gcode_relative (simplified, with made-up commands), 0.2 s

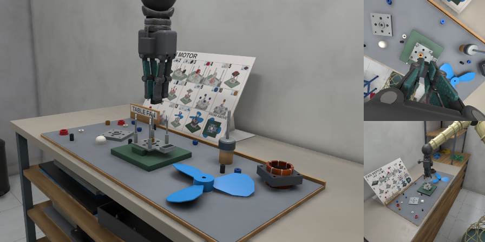R 710 -174 187, 0 1 -100, -1 -100 -1, 13. Camera 52 -647 326, 83 50 -26, 52 -85 3

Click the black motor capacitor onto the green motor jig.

G91 G1 X-7.0 Y-27.9 Z-26.8 A-0.2 B-0.2 C-7.7 S7.0
